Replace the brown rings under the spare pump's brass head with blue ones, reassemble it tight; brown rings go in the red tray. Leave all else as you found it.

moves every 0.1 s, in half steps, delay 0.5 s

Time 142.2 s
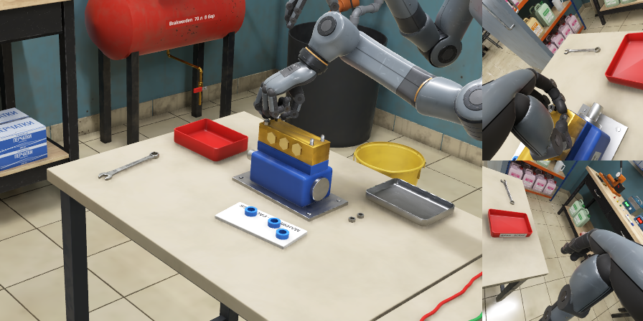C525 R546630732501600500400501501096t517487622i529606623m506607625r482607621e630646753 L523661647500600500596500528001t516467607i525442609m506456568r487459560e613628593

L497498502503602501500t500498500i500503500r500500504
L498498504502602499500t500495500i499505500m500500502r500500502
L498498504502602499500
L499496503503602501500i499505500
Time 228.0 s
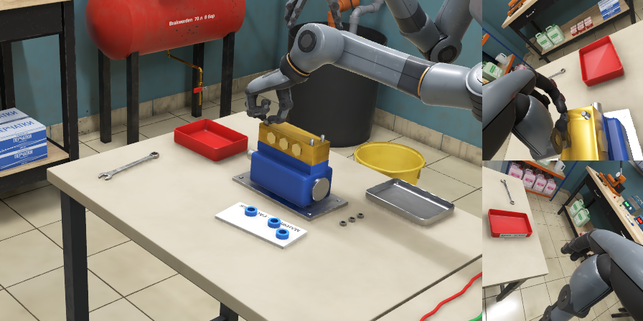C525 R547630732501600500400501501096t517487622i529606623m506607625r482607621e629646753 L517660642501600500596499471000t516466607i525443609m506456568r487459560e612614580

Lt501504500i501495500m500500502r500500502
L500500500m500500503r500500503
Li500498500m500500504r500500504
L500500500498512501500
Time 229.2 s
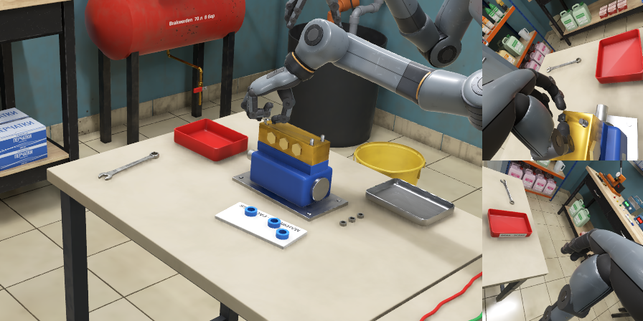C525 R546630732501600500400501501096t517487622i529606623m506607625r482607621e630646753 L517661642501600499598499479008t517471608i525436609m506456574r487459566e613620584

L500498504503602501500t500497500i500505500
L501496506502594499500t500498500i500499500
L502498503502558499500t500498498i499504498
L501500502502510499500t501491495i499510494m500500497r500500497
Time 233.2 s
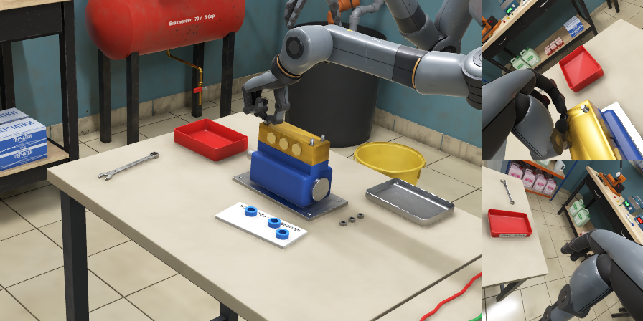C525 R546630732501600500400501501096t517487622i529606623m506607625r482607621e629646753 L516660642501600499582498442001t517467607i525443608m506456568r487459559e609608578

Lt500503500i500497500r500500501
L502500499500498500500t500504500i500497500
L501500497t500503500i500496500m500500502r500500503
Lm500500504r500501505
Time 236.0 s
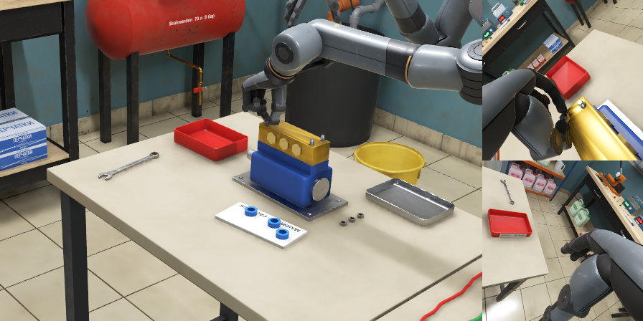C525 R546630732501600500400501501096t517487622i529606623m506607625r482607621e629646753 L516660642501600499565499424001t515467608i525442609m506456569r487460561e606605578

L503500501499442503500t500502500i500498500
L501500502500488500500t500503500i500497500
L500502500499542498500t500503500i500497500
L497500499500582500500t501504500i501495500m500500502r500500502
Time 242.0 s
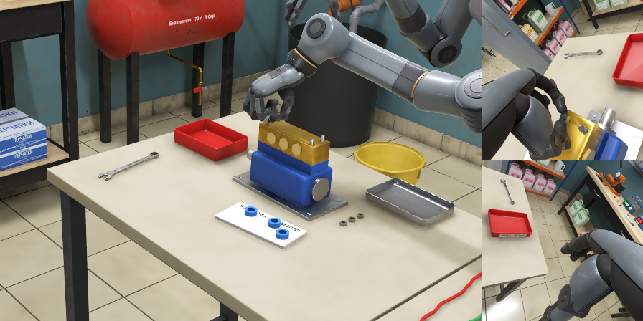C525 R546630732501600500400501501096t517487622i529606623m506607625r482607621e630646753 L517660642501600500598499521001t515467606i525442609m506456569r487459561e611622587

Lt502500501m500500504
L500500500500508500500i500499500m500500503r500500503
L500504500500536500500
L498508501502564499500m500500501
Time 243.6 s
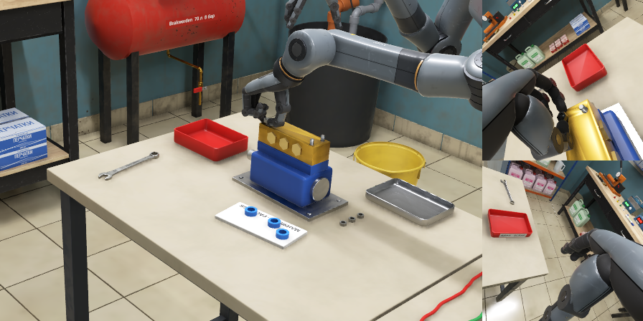C525 R546630732501600500400501501096t517487622i529606623m506607625r482607621e630646753 L516661642500600500580500439003t517468608i525441609m506456575r487460566e610608577

Lt501496499i500503498
Lm500500497r500500497
Lm500500497r500500497
Lt500496499m500500497
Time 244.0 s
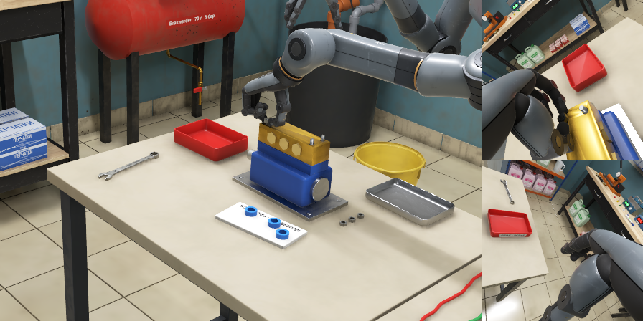C525 R546630732501600500400501501096t517487622i529606623m506607625r482607621e630646753 L516661642500600500580500440004t517470607i525444609m506456575r487460566e610608577

L500498500i500504499m500500497r500500497
L500496500m500500497r500499498
Lm500500497r500499498
L500496500r500499498
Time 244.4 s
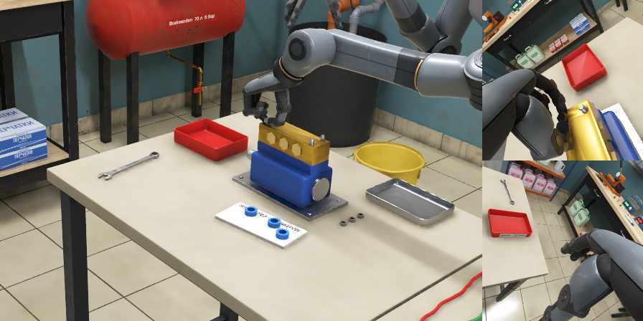C525 R546630732501600500400501501096t517487622i529606623m506607625r482607621e630646753 L516661642500600500580500440002t517469607i525444608m506456571r487459563e610608577

L500494500i500504498m500499498r500499498
L500494500
L500494500t502496498
L500492500m500500499
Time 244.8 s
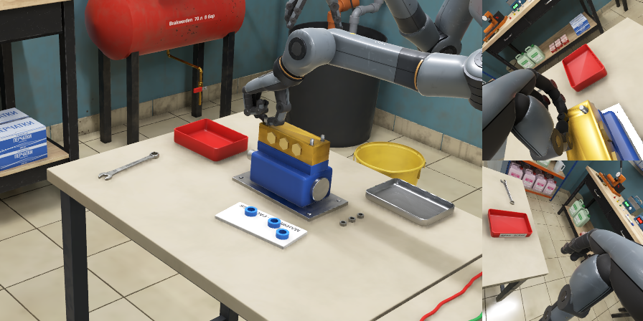C525 R546630732501600500400501501096t517487622i529606623m506607625r482607621e630646753 L516661642500600500580500440002t517468607i525444609m506456567r487459560e610608577

L500490500t501494498i499505497r500499499
L500490500m500500499
L501488502
L501488502i499506497
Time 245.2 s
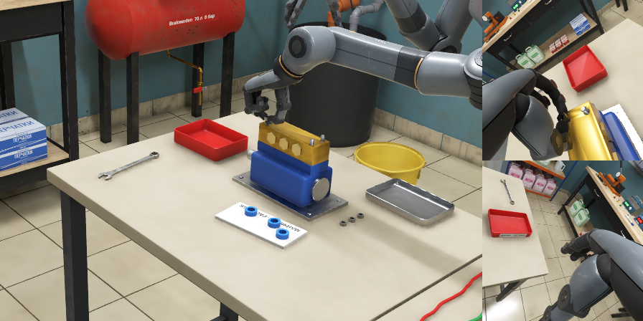C525 R546630732501600500400501501096t517487622i529606623m506607625r482607621e630646753 L516660642500600500580500440002t517468607i525444609m506455565r487458558e610607577

hold
L500498500
Lt502494498
hold
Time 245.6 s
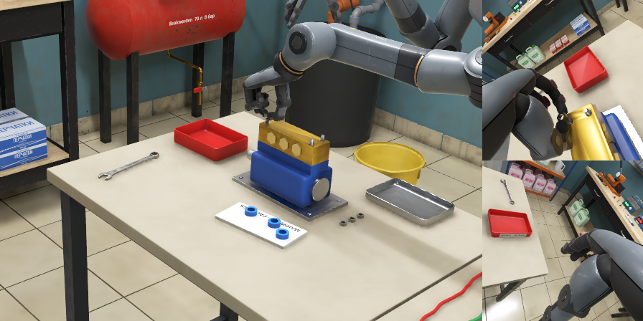C525 R546630732501600500400501501096t517487622i529606623m506607625r482607621e630646753 L516658642500600500580500440001t516468607i525444609m506455564r486457557e609607577

L504496495
L515486482
L531480463
L555486432t502493498i500507497
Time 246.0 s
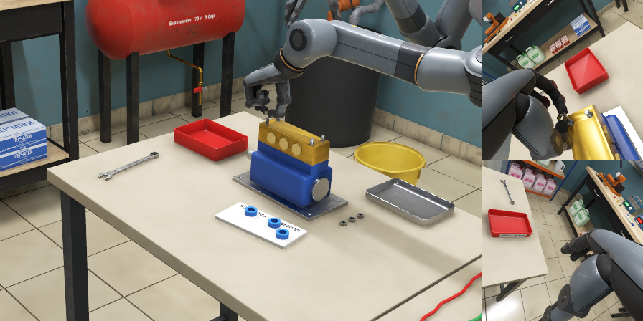C525 R546630732501600500400501501096t517487622i529606623m506607625r482607621e630646753 L516657642500600500580500440001t516468607i525445609m506455564r486457557e609606577

L571492408
L577494400t502493497i499507496
L578502401e588404456
L575522408e574402472
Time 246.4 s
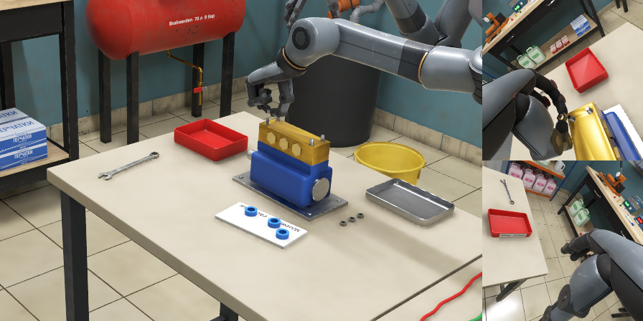C525 R546630732501600500400501501096t517487622i529606623m506607625r482607621e630646753 L518655640500600500580500440001t516468607i525445609m506455564r486457557e611605575

L566546416
L554576430
L541600445
L532614457
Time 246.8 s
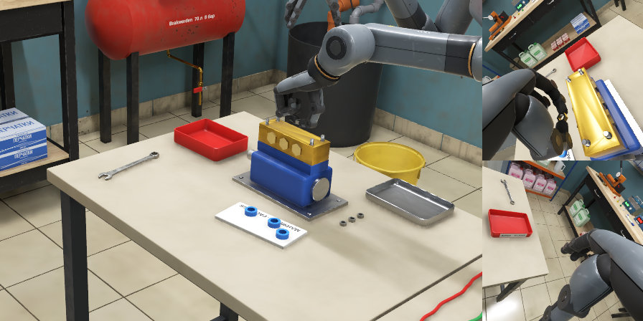C525 R547630732501600500400501501096t517487622i529606623m506607625r482607621e629646753 L533653620500600500580500440001t516468607i525445609m506455564r486457557e628593564

L524614469
L516600481
L509578492
L503552498
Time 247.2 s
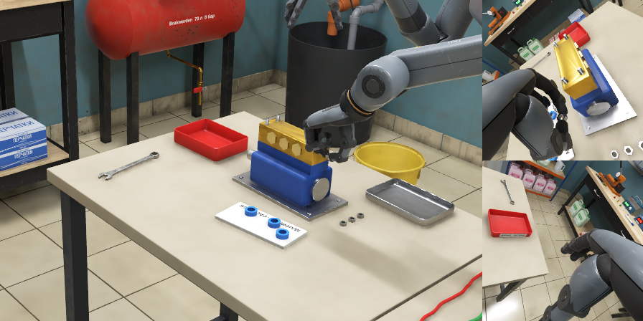C525 R547630732501600500400501501096t517487622i529606623m506607625r482607621e630646753 L547665603500600500580500439001t517468607i525445609m506455564r486457557e640578560

L500530500
L499514498
hold
hold
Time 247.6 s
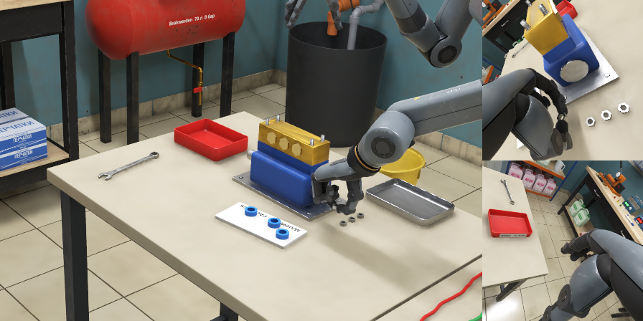C525 R546630732501600500400501501096t517487622i529606623m506607625r482607621e630646753 L551686597500600500580500439001t517468607i525445609m506455564r486457557e642591561

hold
hold
hold
L500504500
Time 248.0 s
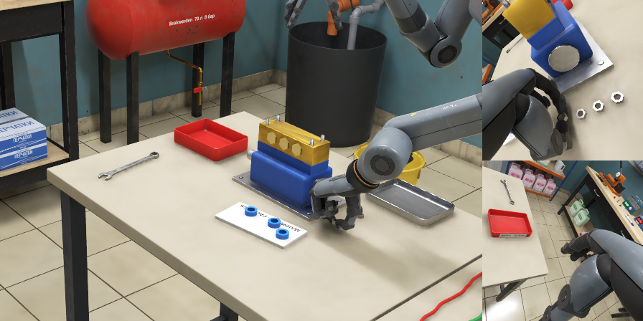C525 R546630732501600500400501501096t517487622i529606623m506607625r482607621e630646753 L551694597500600500580500439001t517468607i525445609m506455564r486457557e642597563

L500508500
L500510500
L500510500
L501510502
L500510500
L500498500
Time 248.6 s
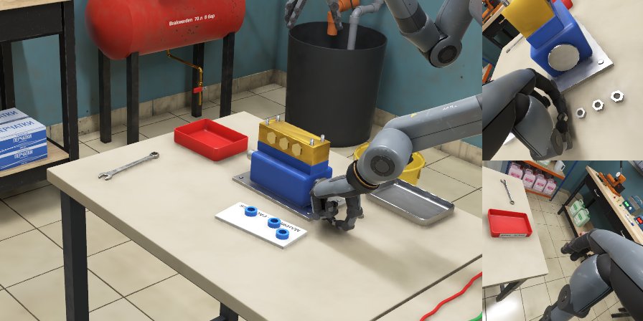C525 R546630732501600500400501501096t517487622i529606623m506607625r482607621e630646753 L552695597500600500580500439001t517468607i525445609m506455564r486457557e642598563

L502498499
hold
hold
hold
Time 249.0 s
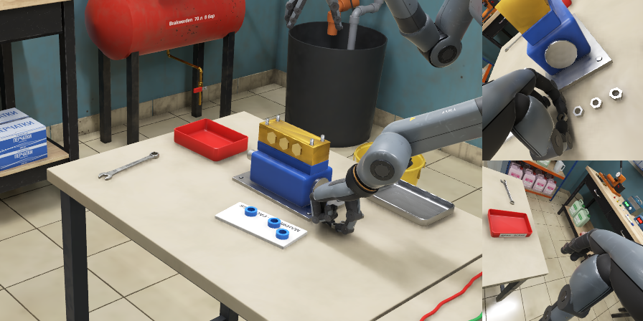C525 R547630732500600500400500501096t517487622i529606623m506607625r482607621e630646753 L551697597500600500580500439001t516468607i525445608m506455564r486457557e641599563

hold
Lt502495499i500504498
Lt500499500i500501500
Lt500501500i500499500
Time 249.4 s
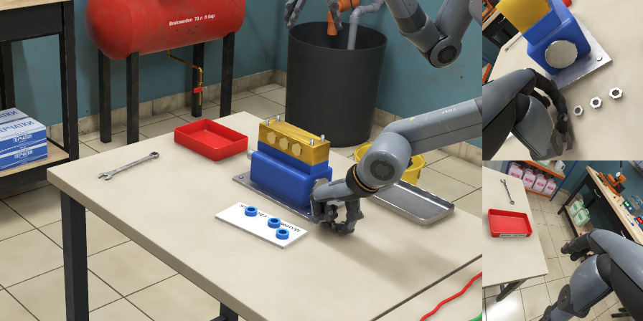C525 R546630732501600500400501501096t517487622i529606623m506607625r482607621e630646753 L551697597500600500580500439001t516468607i525445609m506455564r486457557e642599563

Lt500502500i500499500
Lt500502499i500498499
Lt500503500i500497500
Lt500506501i501491500m500501503r500501503
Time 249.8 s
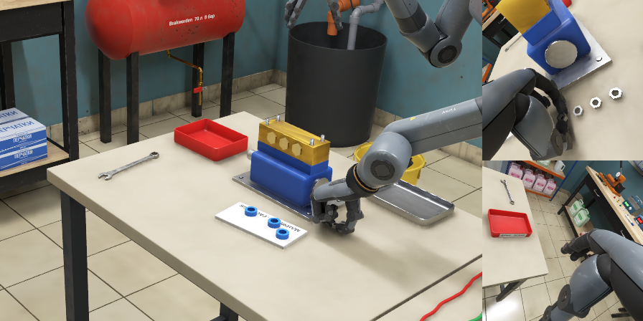C525 R546630732501600500400501501096t517487622i529606623m506607625r482607621e630646753 L552697597500600500580500439002t517468607i525445609m506455564r486457557e642599563

Lt501503500i501493500m500501507r500502506
Lt501500500i501494500m500502507r500503507
Lt501498500i500498500m500500506r500502506
Lm500500505r500501504
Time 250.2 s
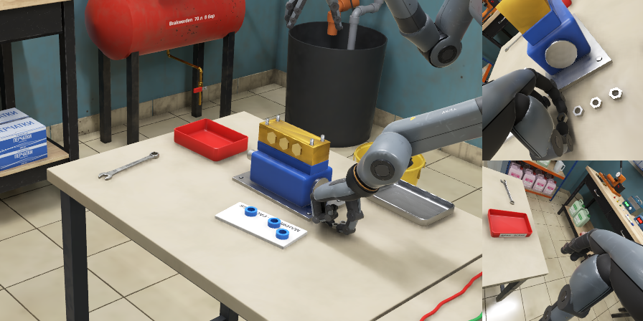C525 R546630732501600500400501501096t517487622i529606623m506607625r482607621e630646753 L552696597500600500580500439005t516471607i525443609m506455564r486457557e642599563

Lt500499500i500501500r500500503
hold
hold
L499470503
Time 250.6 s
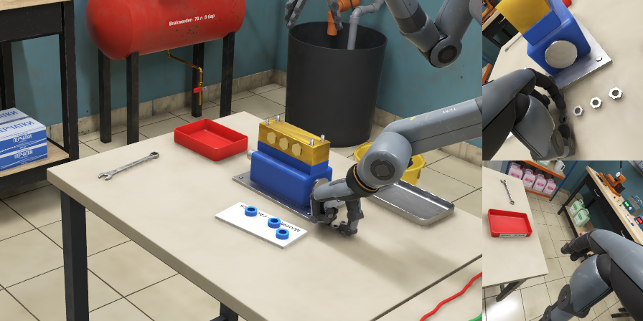C525 R546630732501600500400501501096t517487622i529606623m506607625r482607621e630646753 L552697597500600500580500439011t517474607i526435609m506457570r487459563e642599563

L498438504500502500500
L495410510499514498500
L491392520498526497500
L484386531498540497500
L480392540497552495500
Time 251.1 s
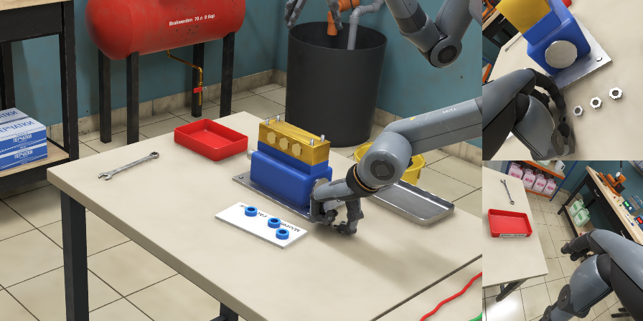C525 R546630732501600500400501501096t517487622i529606623m506607625r482607621e630646753 L552697597500600500580500439010t517473607i526436609m506457574r487460566e642599563

L474410546495562496500
L473428549493566497500
L474448550493566497500
L473464549493566497500
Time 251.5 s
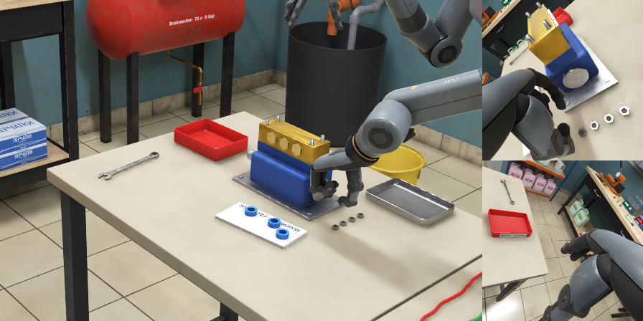C525 R547630732500600500400500501096t517487622i529606623m506607625r482607621e630646753 L550678599501600499574499432010t517473607i526436609m506457574r487460567e640586560

L473476552493566500500
L474482550492564502500
L476484549492564502500
L475486548492566502500
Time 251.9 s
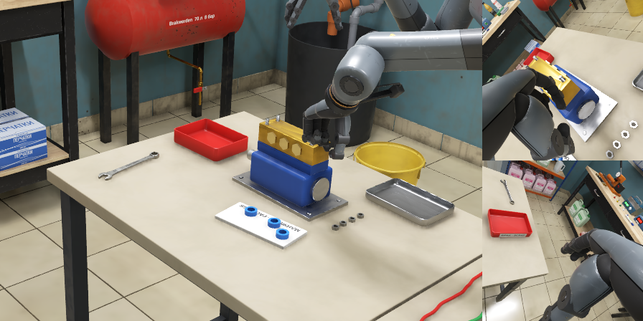C525 R547630732500600500400500501096t517487622i529606623m506607625r482607621e630646753 L546661607502600495544494410010t517472607i526436609m506457574r487460567e632585561

L475488548492566502500
L477488547492562502500
L480488540494554501500
L484492531494542501500
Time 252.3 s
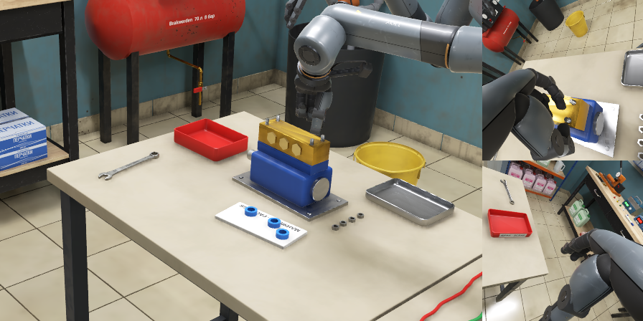C525 R546630732501600500400501501096t517487622i529606623m506607625r482607621e630646753 L540653619497599488490488401010t517472607i526436609m506457574r487460567e617594568

L490504518497526502500
L498514508498512501500
L501512502
hold
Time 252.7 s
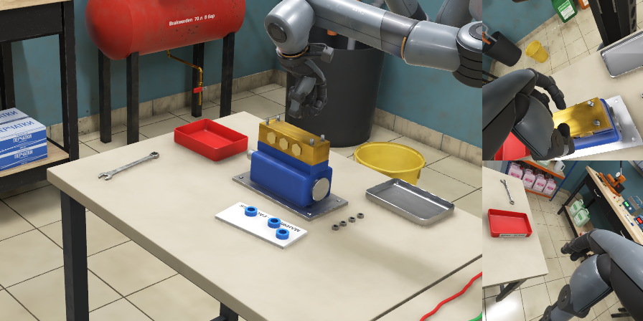C525 R546630732501600500400501501096t517487622i529606623m506607625r482607621e630646753 L534650629489598486445482418010t517472607i526436609m506457574r487460567e601597578

L500500500
hold
hold
Lt500502504i500495506m500499505r500500501
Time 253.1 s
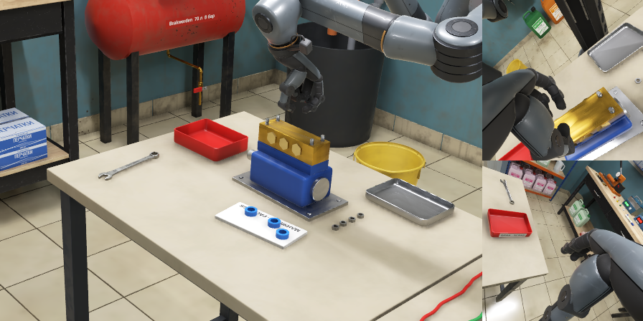C525 R546630732501600500400501501096t517487622i529606623m506607625r482607621e630646753 L532651634485598486429479433010t517472607i526436609m506457574r487460567e595598584

Lt500513513i501483515m500494523r500502513
Lt500524516i503468515m500471543r500489538
Lt500533510i503468508m500448543r497454552
Lt501526503i502476500m500449526r495436540
L500500500t500517499m500466508r495445516
Lm500484500r498476502
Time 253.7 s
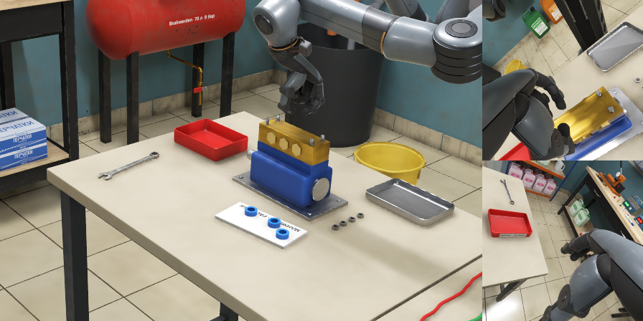C525 R546630732501600500400501501096t517487622i529606623m506607625r482607621e630646753 L532651634485598486429479433011t517473608i526435610m506457575r487460567e595598584

Lt500504499m500490500r499489498
Lt500501500m500498500r500497499
L500504500t500495502i499506502m500508500r500504499
L500510500t500489501i499511501m500511499r501511500
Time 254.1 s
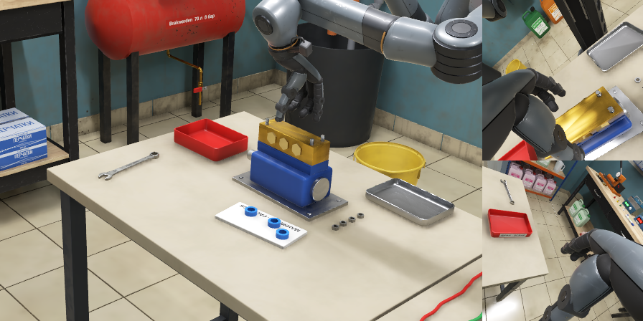C525 R546630732501600500400501501096t517487622i529606623m506607625r482607621e630646753 L532651634485598486429479433073t517500624i528401625m506421622r486437615e595598584

L500518500i499511501m500511499r501511500
L500526500t500489501i499510500m500505500r500504500
L500528500t500493499i500503499m500504500r500504500
L500528500t500502499i500501500
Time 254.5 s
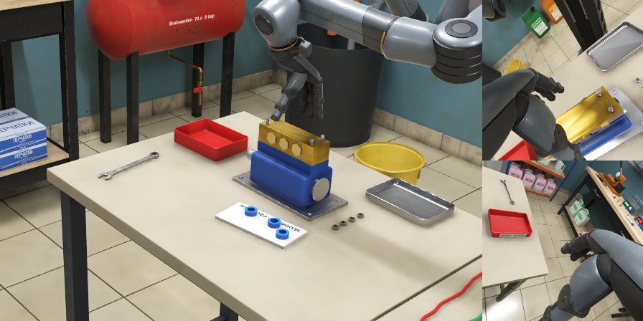C525 R546630732501600500400501501096t517487622i529606623m506607625r482607621e630646753 L532651634485598486429479433096t517512622i529394623m506394625r482395622e595598584

L500528500t500491501i499508500m500505500e501504502
L502528499t500498500i500502500m500501500
L502526499t500488500i500506500m500502500
L501524502t500503499i500496500m500498500
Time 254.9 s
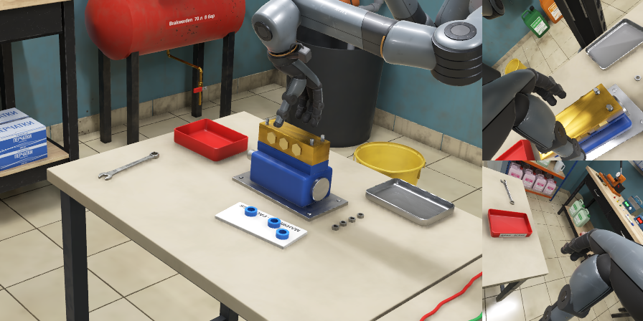C525 R546630732501600500400501501096t517487622i529606623m506607625r482607621e630646753 L532655634485598486429479433077t517500625i528406625m506407624r483406621e595600585

L500518500
L500512500
L500506500i500499500
hold
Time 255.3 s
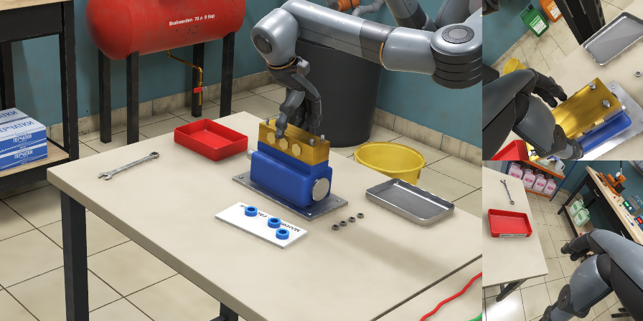C525 R546630732501600500400501501096t517487622i529606623m506607625r482607621e630646753 L532661634485598486429479433066t517494625i527413625m506411624r483408621e595601585

L500500500m500501500
Lt500495500i500504500m500505500r500504500
hold
Li500504500m500505500r500504500
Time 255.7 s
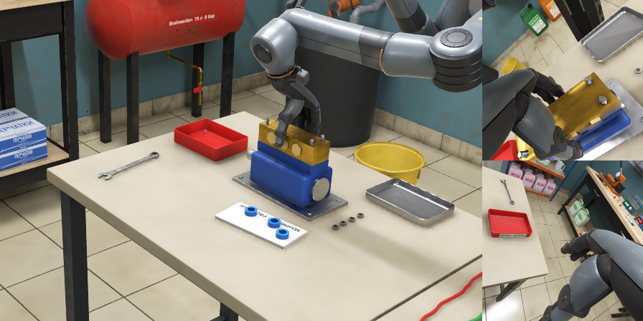C525 R546630732501600500400501501096t517487622i529606623m506607625r482607621e630646753 L532665634485598486429479433070t517496624i528409625m506409624r483408621e595603586

Lt500496500i500504500m500505500r500504500
Lt500496500i500504500m500505500r500504500
Lt500496500i500504500m500505500r500504500
Lt500496500i500504500m500505500r500505500
Lt500501500i500505500m500499500r500505500
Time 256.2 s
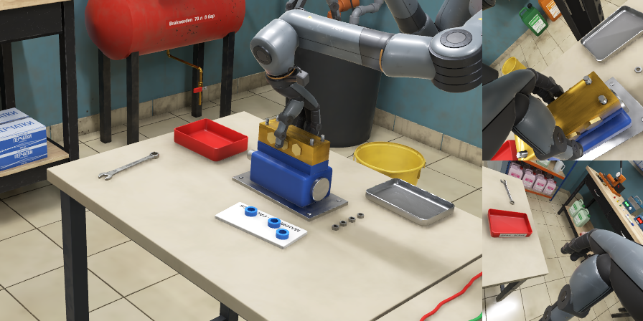C525 R546630732501600500400501501096t517487622i529606623m506607625r482607621e630646753 L532666634485598486429479433065t517494624i527412625m506413624r484411621e595603586

Lm500499500r500500499
Lt500493500m500502500r500501499
Lt501479498i499509499m500507499r500502500
Lt502467493i499516497m500510498r500504500
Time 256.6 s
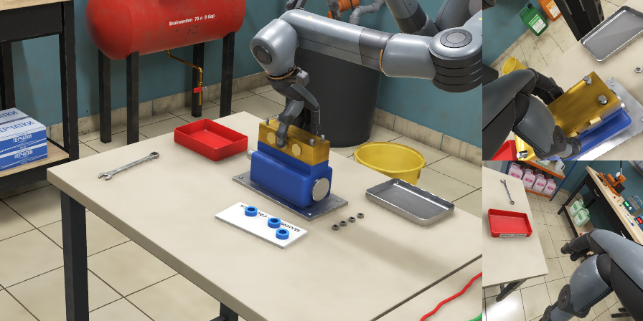C525 R546630732501600500400501501096t517487622i529606623m506607625r482607621e630646753 L532666634485598486429479433055t517490624i527417625m506418625r484417621e595603586

Lt502467493i499517497m500510498r500505500
Lt503467492i499519497m500512498
Lr500506500
hold
Lt503467492
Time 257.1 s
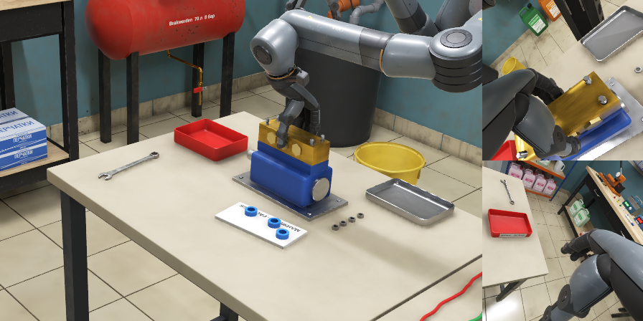C525 R546630732501600500400501501096t517487622i529606623m506607625r482607621e630646753 L532666634485598486429479433052t517488624i527419625m506419625r484417621e595603586

hold
L501498502
L501496502
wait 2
L501494502
L501490502
L501484502
L501478502
L502472503
L504464502
L504460502
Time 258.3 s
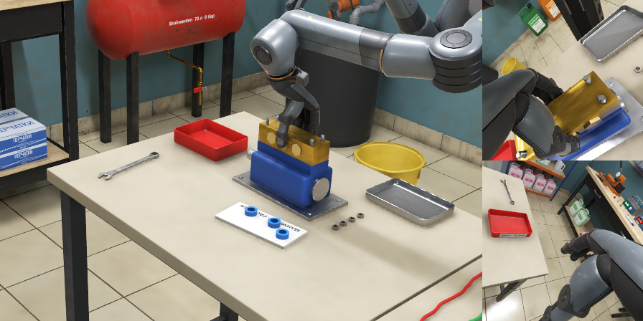C525 R546630732501600500400501501096t517487622i529606623m506607625r482607621e630646753 L532666634485598486429479433050t517487624i527420625m506420625r484417621e596603586

L504448502
L504446502
L502450503
L504456502
